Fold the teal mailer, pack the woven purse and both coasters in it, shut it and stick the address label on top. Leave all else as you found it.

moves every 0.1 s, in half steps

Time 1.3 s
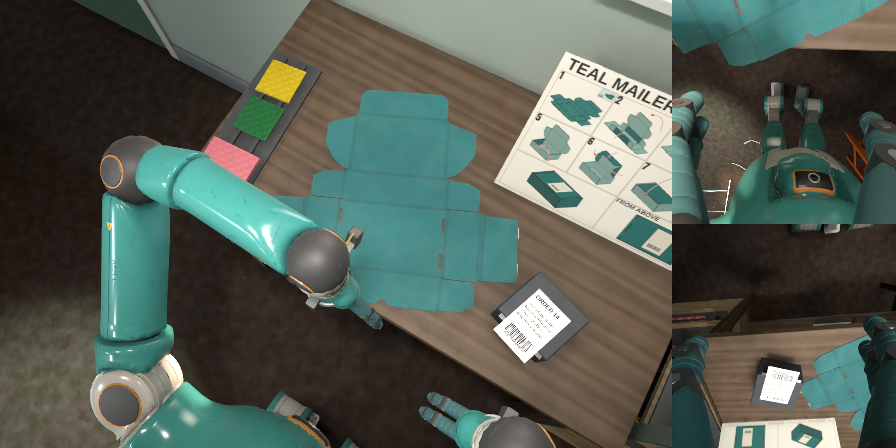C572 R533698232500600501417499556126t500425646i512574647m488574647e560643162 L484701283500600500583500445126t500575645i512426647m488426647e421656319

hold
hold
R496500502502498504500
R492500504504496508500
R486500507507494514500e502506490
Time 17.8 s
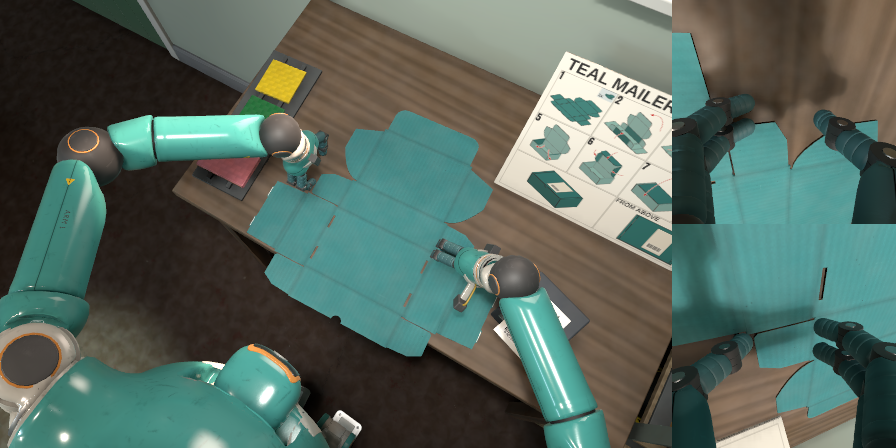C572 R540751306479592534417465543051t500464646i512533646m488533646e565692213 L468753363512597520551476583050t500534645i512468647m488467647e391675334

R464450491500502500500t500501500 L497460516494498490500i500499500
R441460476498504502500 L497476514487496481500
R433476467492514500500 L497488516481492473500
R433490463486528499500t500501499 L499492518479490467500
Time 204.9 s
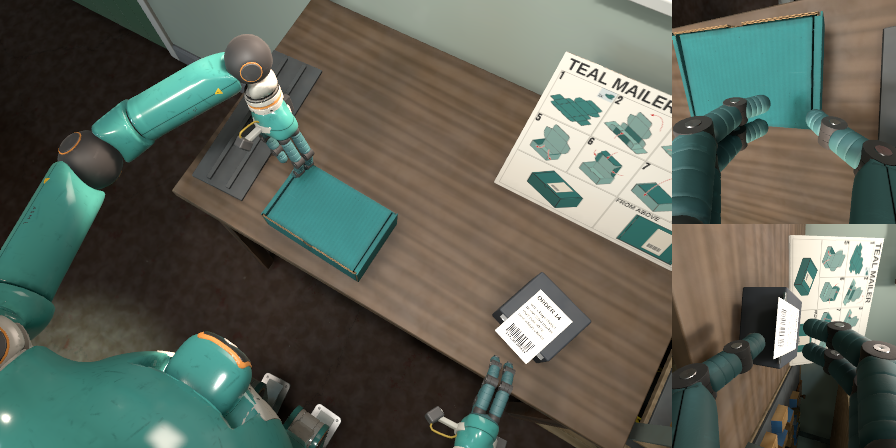C572 R549733254543531585514405527032t500475646i512524647m488523646e553655170 L462720350512595470427529562030t500527646i512481647m488479646e389680335

Lt500495500i500505500m500504500
Lt500495500i500505500m500504500
Lt500495500i500505500m500504500
Lt500495500i500505500m500504500
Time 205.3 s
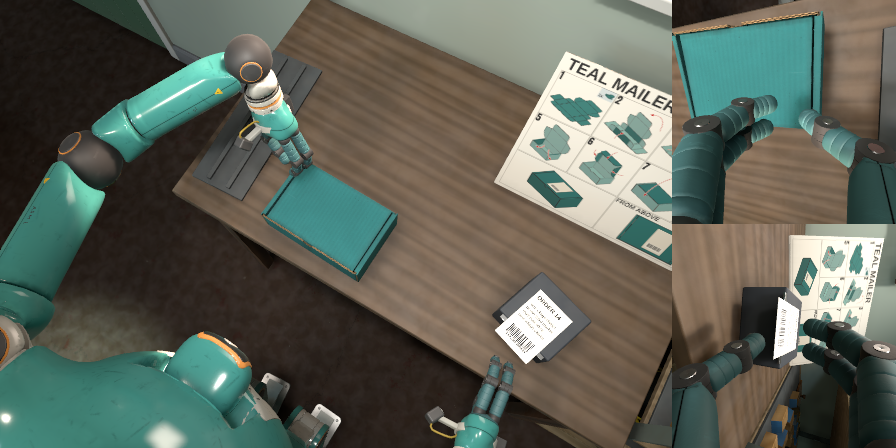C572 R549733254543531585514405527032t500475646i512524647m488523646e553655170 L462720350512595470427529562020t500522646i512486647m488483646e389680335

Lt500495500i500505500m500504500
Lt500495500i500505500m500505500
Lt500495500i500505500m500505500
Lt500495500i500505500m500505500
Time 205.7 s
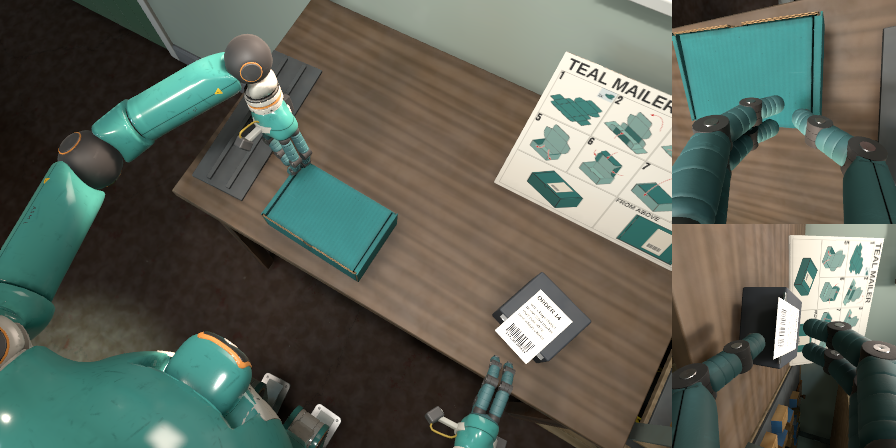C572 R549733254543531585514405527032t500475646i512524647m488523646e553655170 L462720350512595470427529562007t500515646i512493647m488489646e389680335

Lt500495500m500505500
R502502502 Lt500495500m500505500
R512514510510500494500 Lt500495500m500504500
R521528523520502489500 Lm500501500
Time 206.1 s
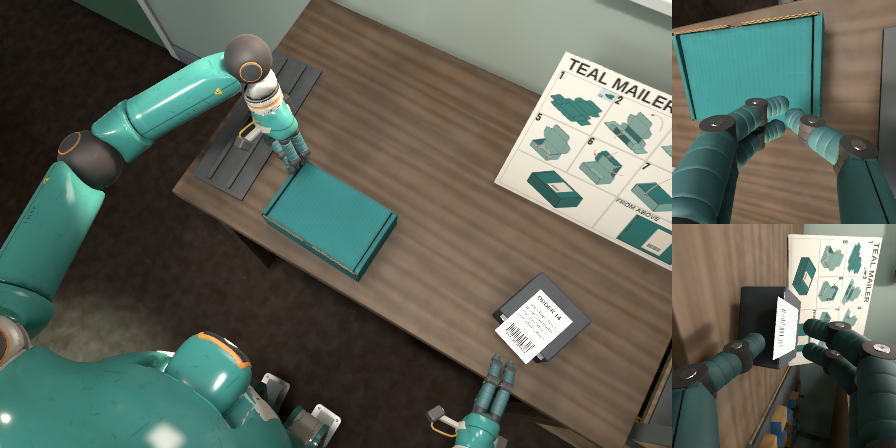C572 R550733254543529585513404526032t500475646i512524647m488523646e554657172 L462720350512595470427529562000t500509646i512496647m488494647e389680335

R523534529525502487500 Lt500495498i500504498m500504498
R523530529525500487500 Lt500488493i500510495m500510495
R521520527518500491500 Lt500481489i500516492m500516492
R521510525 Lt500486492i500512494m500511495
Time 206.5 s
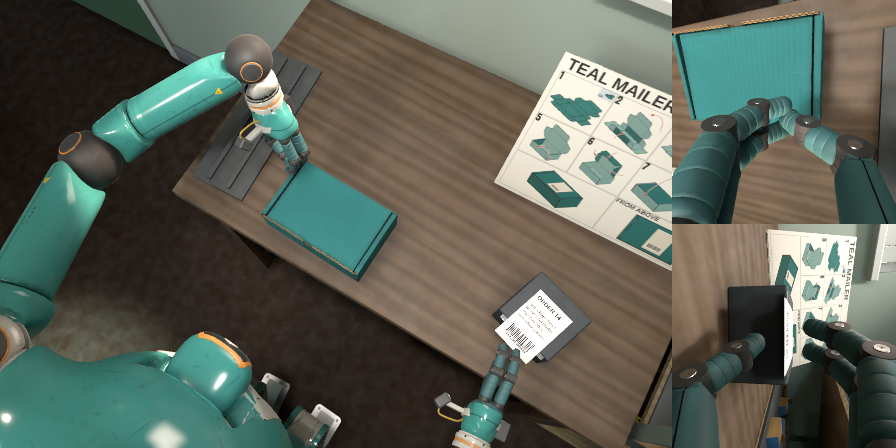C572 R555740261545508589504400507032t500475646i512524647m488523646e556671181 L462720350512595470427529562000t500504644i512499645m488499645e389680335

R519504521502502498500 Lt500493497i500506497m500505498
R515502519t500504500i500497500m500497500 Lt500501500i500499500m500499501
R509500512t500505500i500495500m500495500 Lt500501500i500499500m500498500
R506500506t500505500 Lt500501500m500499500
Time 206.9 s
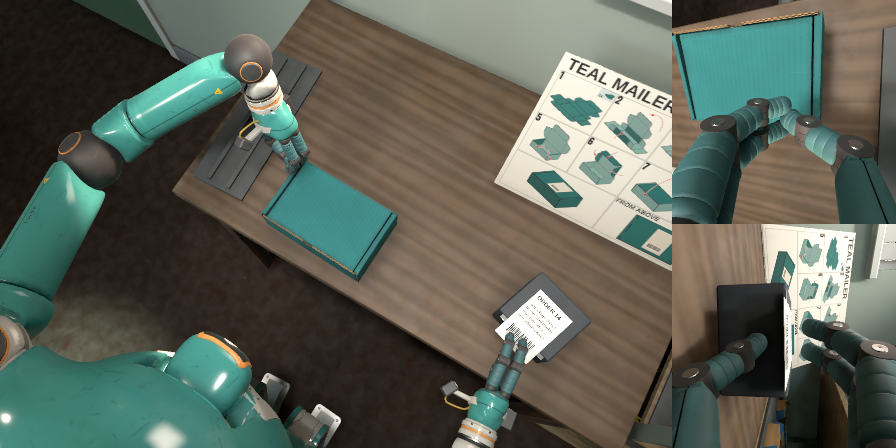C572 R559740265546507588503400506027t500478646i512522647m488521646e556673183 L462720350512595470427529562000t500506644i512498646m488497646e389680335

Rt500505500i500495500m500495500
Rt500505500i500495500m500495500
Rt500505500i500495500m500495500
Rt500505500i500495500m500495500 Lt500499500
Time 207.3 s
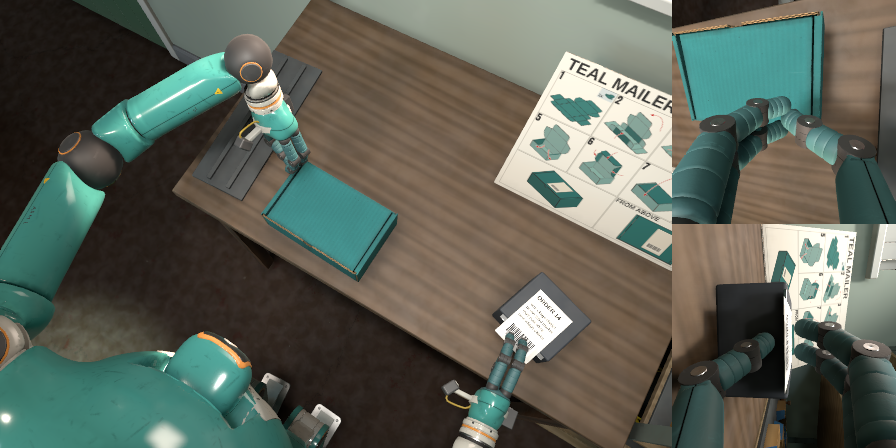C572 R559740265546507588503400506015t500484646i512516647m488516646e556672183 L462720350512595470427529562000t500506644i512497646m488497645e389680335

Rt500505500i500495500m500495500 Lm500501500
Rt500505500i500495500m500495500 Li500501500
Rt500505500i500495500m500495500 Lt500499500
Rt500505500i500495500m500495500
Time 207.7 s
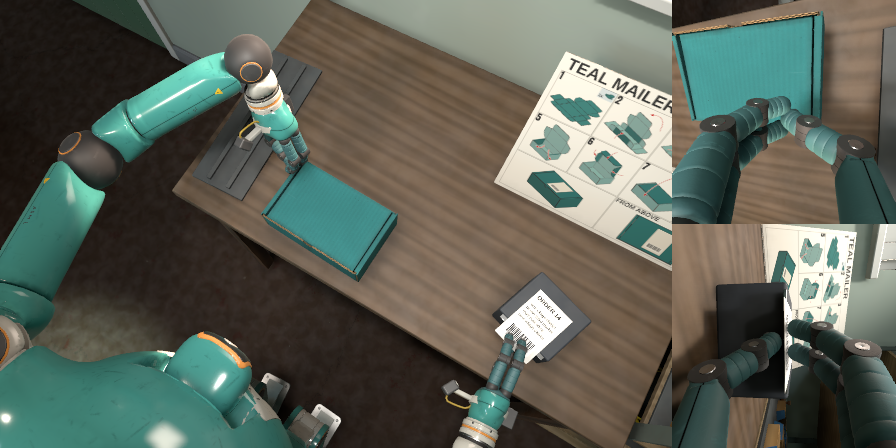C572 R559740265546507588503400506005t500489646i512511647m488511647e556672183 L462720350512595470427529562000t500506644i512497646m488497646e389680335

Rt500505500i500495500m500495500
Rt500502500i500497500m500499500
Rt500503498i500497498m500497498
Rt500507496i500494497m500494497
